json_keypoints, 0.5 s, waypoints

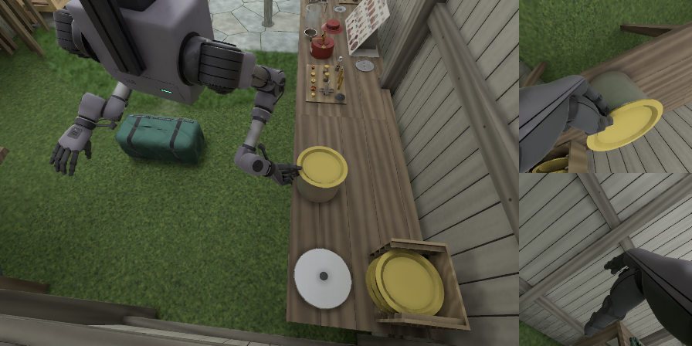R 285 -303 1094, 52 -19 -83, 84 26 47, 96, tips 15 -12 123, 26 106 124, 5 106 125, -16 106 122, -40 102 103. L -43 457 982, -50 86 -5, -1 5 100, 0, tips 15 -41 124, 21 -53 125, 5 -53 124, -12 -43 56, -28 -40 51. Base. Camera 514 510 1867, -47 -19 -86, -35 94 -2
{"right": {"points": [222.0, -279.8, 1194.0, 235.7, -318.1, 1067.1, 333.5, -287.5, 1121.5], "thumb": [15.0, -12.2, 123.0], "index": [25.9, 105.5, 124.4], "middle": [5.0, 106.4, 125.3], "ring": [-16.1, 106.3, 121.7], "little": [-39.7, 102.1, 103.2]}, "left": {"points": [17.0, 353.2, 988.5, -43.4, 457.3, 992.4, -43.1, 456.2, 972.4], "thumb": [15.4, -40.8, 123.8], "index": [20.9, -52.7, 125.5], "middle": [5.0, -52.7, 124.2], "ring": [-11.8, -42.9, 55.9], "little": [-27.8, -40.3, 51.0]}, "base": [0.0, 0.0, 0.000]}

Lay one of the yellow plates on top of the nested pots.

{"right": {"points": [221.9, -279.8, 1194.0, 235.6, -318.1, 1067.1, 333.4, -287.5, 1121.4], "thumb": [15.0, -12.0, 123.1], "index": [25.9, 105.4, 124.4], "middle": [5.0, 106.3, 125.3], "ring": [-16.1, 106.2, 121.8], "little": [-39.7, 102.0, 103.2]}, "left": {"points": [17.0, 352.8, 979.9, -43.3, 456.9, 984.5, -43.1, 455.9, 963.4], "thumb": [15.0, -38.2, 123.3], "index": [21.0, -54.9, 125.6], "middle": [5.0, -55.1, 124.6], "ring": [-11.7, -43.0, 55.9], "little": [-27.6, -40.4, 51.0]}, "base": [-0.2, 0.0, 0.000]}
